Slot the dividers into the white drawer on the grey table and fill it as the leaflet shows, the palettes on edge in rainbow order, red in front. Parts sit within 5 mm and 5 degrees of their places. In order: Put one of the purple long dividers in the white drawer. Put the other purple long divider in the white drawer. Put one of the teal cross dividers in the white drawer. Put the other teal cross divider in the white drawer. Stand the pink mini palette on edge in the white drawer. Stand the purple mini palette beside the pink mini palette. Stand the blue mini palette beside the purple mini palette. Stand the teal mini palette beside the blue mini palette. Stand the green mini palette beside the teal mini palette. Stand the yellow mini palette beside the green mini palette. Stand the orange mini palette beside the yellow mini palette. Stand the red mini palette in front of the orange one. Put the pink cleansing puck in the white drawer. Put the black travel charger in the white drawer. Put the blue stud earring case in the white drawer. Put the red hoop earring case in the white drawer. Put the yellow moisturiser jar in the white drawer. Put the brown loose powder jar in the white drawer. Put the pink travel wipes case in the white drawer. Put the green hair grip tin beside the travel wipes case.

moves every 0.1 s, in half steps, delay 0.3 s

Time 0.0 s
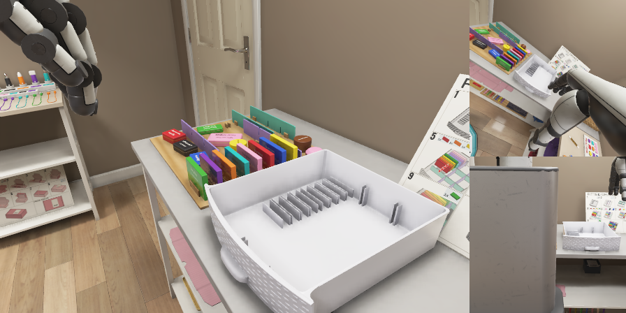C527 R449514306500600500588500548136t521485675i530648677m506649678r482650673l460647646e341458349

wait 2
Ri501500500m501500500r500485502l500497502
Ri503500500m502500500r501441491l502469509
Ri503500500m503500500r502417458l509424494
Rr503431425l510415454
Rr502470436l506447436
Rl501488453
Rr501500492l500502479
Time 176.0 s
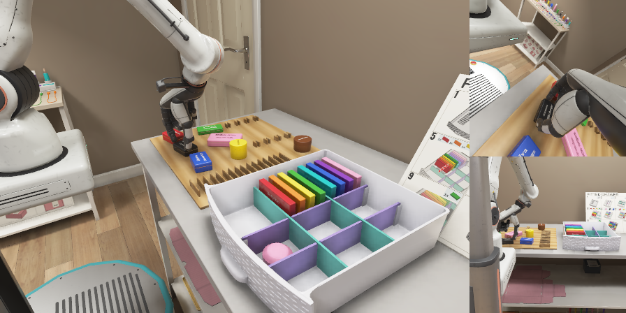C527 R456589458500600501435500576036t521527677i521606677m509562605r486557594l470556585e407454423

Rm500500496r500500496l501501496
Rm500500496r500501496
Rm500500496r500501496l500501497
R500502498m500500496r500501496l500501497
R498492498m500500496r500501496l500501497
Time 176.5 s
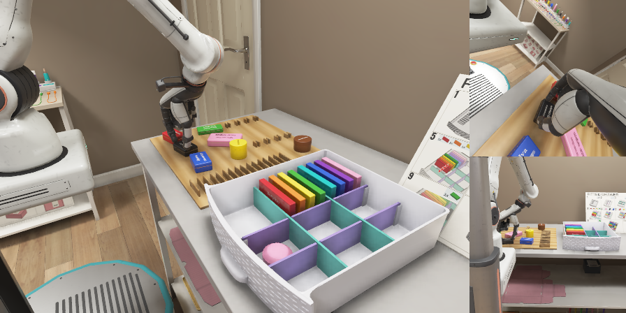C527 R456589458500600501435500576029t521532676i521603678m509562598r486557587l470557578e407454423

R501476496m500501496r499501497l500501497
R509452488500506500500
R520438473500514500500m500502498r499502498l500501499
R544446446500528502500
R568464420500540502500
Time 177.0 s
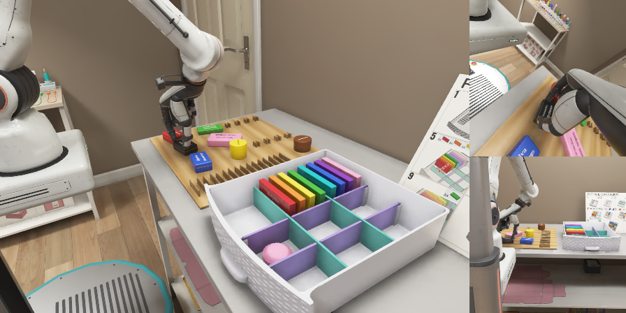C527 R456587458500600501435500576029t522532676i521603678m509562591r486558581l469558573e405454423

R581474404500548502500
R582478400500552502500
R581478402500552502500
R584478401498552502500
R584478401498552500500
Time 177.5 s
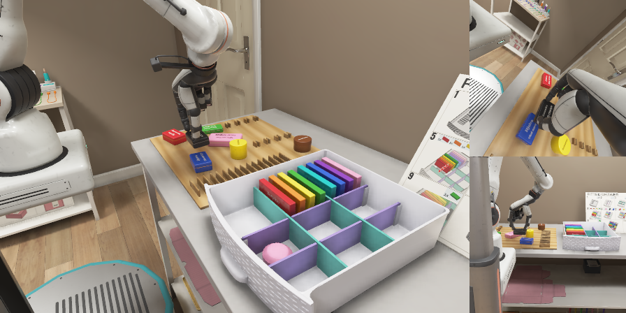C527 R470574441499600501460499592030t522532676i521603678m509564589r485560580l469559572e403452415

R584478399498552500500
R584476399496552499500
R582478401496552499500
R582478401496552499500
R581478402496552497500
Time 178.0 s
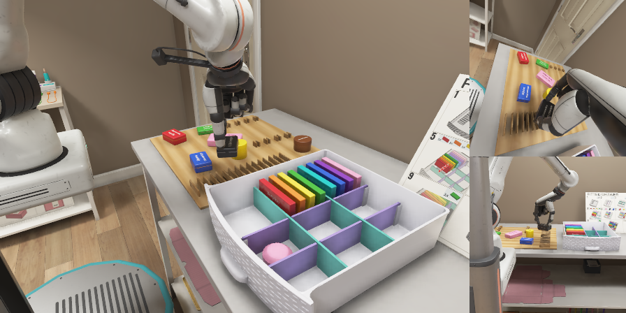C527 R493568414497600503509498600030t522532676i521603678m509564589r485560580l469559572e410456405

R584476401496552497500
R584476401498552498500
R584480401496552497500
R581492404496550499500
R573526415496546497500
